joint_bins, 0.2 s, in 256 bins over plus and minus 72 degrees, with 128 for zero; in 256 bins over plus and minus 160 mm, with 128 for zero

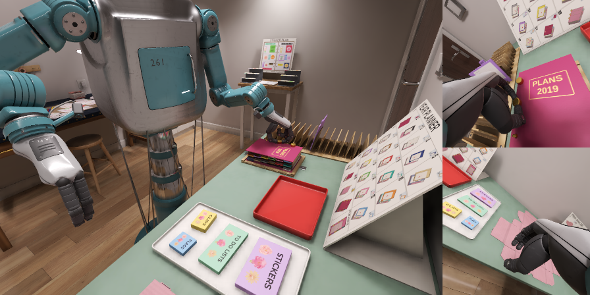R joints -16 63 10 122 46 -60 29, 396 -404 163, 0 0 -100, 100 0 0, 33, tips 15 23 124, 21 71 125, 4 71 125. L joints 2 15 -16 113 -18 -90 61, 406 284 51, 0 0 -100, -71 -70 0, 6, tips 16 -32 107, 18 -61 109, 6 -45 63. Torso joints 387. Base. Camera 794 -447 427, -63 64 -44, 72 69 -2

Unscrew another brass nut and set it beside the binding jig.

128 128 128 128 128 128 128 89 128 128 128 128 128 128 128 128 128 123 147 129 133 157 151 102 23 128 130 128 128 127 128 128 128 128 128 128 128 128
